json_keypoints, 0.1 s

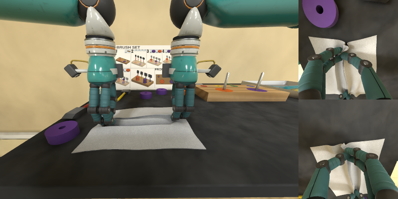R 431 -76 22, -1 0 -100, -100 -1 1, 0, tips 0 -4 141, 12 0 141, -12 3 144. L 428 104 22, -1 1 -100, 100 -1 -1, 0, tips 0 -10 140, 12 -22 145, -12 -21 145. Base. Head 0 20. Camera 192 0 155, 94 0 -34, 0 -100 0
{"right": {"points": [432.3, -76.2, 141.9, 440.6, -76.2, 21.8, 420.6, -76.5, 22.0], "thumb": [0.0, -4.3, 140.9], "index": [11.5, -0.2, 141.2], "middle": [-11.5, 2.5, 144.2]}, "left": {"points": [429.9, 103.3, 141.9, 438.4, 104.3, 21.8, 418.4, 104.4, 22.0], "thumb": [0.0, -9.8, 139.9], "index": [11.5, -22.0, 144.8], "middle": [-11.5, -21.1, 144.8]}, "base": [0.0, 0.0, 0.000], "head": [0.001, 0.350]}

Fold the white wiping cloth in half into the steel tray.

{"right": {"points": [432.3, -75.2, 151.1, 440.7, -75.1, 31.0, 420.5, -75.4, 31.2], "thumb": [0.0, 8.8, 133.1], "index": [11.5, -6.5, 137.6], "middle": [-11.5, -12.1, 136.8]}, "left": {"points": [429.7, 102.2, 151.0, 438.2, 103.3, 30.9, 418.2, 103.4, 31.2], "thumb": [0.0, -21.2, 131.3], "index": [11.5, -7.8, 140.1], "middle": [-11.5, -7.9, 140.0]}, "base": [0.0, 0.2, 0.000]}
